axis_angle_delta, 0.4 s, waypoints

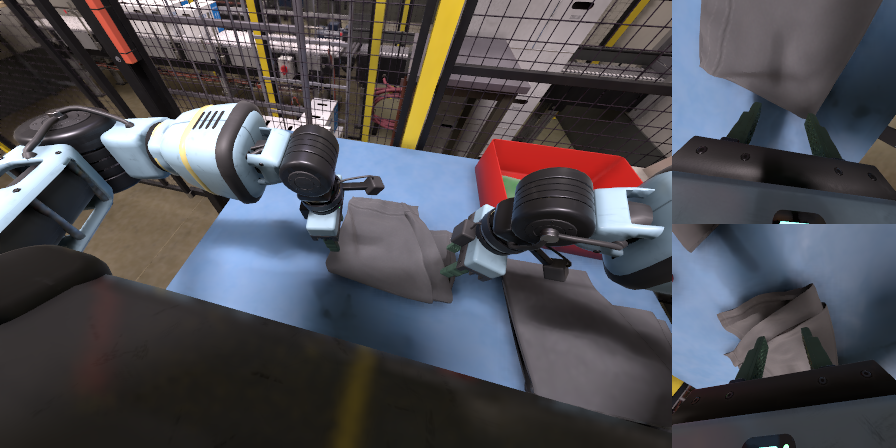R 438 -156 96, 13 14 -98, -97 21 -10, 47. L 440 83 105, 15 -13 -98, -98 -13 -13, 62. Base. Head 14 54. Camera 183 18 504, 56 14 -81, 25 -97 0

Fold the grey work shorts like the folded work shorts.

right position: -5.5 -0.4 -1.1; rotation: -0.58 -0.08 0.81 14.1; gripper: 5.2
left position: -5.3 -1.4 -0.7; rotation: 0.69 -0.17 -0.71 9.4; gripper: 6.6
base: 0.0 0.0 0.0
